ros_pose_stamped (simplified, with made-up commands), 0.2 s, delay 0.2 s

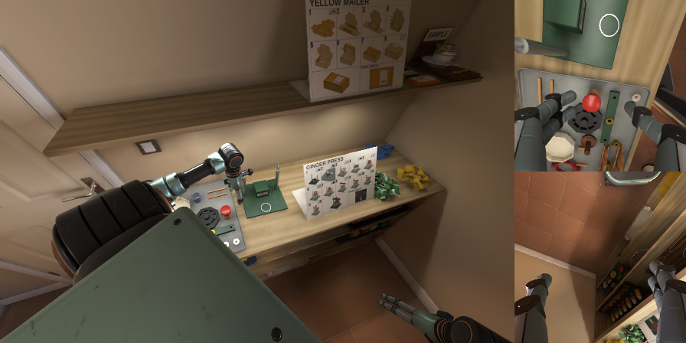R 420 -269 1036, 25 0 -97, 0 100 0, 126, tips 0 -75 146, 12 74 147, -12 74 147. L 383 416 1059, 0 1 -100, -42 -91 -1, 64, tips 0 41 145, 12 -40 146, -12 -40 146. Base. Head 41 48. Camera 111 53 1705, 50 44 -74, 66 -75 0
right_pose: {position: {x: 0.4200, y: -0.2695, z: 1.0358}, orientation: {x: 0.000, y: 0.992, z: 0.001, w: 0.128}}
right_gripper: {position: 0.1261}
right_thumb: {thumb_x: 0.0000, thumb_y: -0.0749, thumb_z: 0.1456}
right_index: {index_x: 0.0115, index_y: 0.0736, index_z: 0.1467}
right_middle: {middle_x: -0.0115, middle_y: 0.0736, middle_z: 0.1467}
left_pose: {position: {x: 0.3827, y: 0.4163, z: 1.0588}, orientation: {x: -0.977, y: 0.213, z: 0.001, w: 0.003}}
left_gripper: {position: 0.0635}
left_thumb: {thumb_x: 0.0000, thumb_y: 0.0411, thumb_z: 0.1450}
left_index: {index_x: 0.0115, index_y: -0.0395, index_z: 0.1464}
left_middle: {middle_x: -0.0115, middle_y: -0.0395, middle_z: 0.1464}
base: {forward: 0.0000, left: 0.0000, turn_left: 0.000}
head: {pan: 0.723, tilt: 0.836}

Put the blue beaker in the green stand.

right_pose: {position: {x: 0.4205, y: -0.2691, z: 1.0358}, orientation: {x: 0.001, y: 0.992, z: 0.001, w: 0.128}}
left_pose: {position: {x: 0.3558, y: 0.5122, z: 1.0233}, orientation: {x: -0.952, y: 0.306, z: 0.001, w: 0.000}}
left_gripper: {position: 0.0638}
left_index: {index_x: 0.0115, index_y: -0.0397, index_z: 0.1465}
left_middle: {middle_x: -0.0115, middle_y: -0.0397, middle_z: 0.1465}
head: {pan: 0.721, tilt: 0.837}
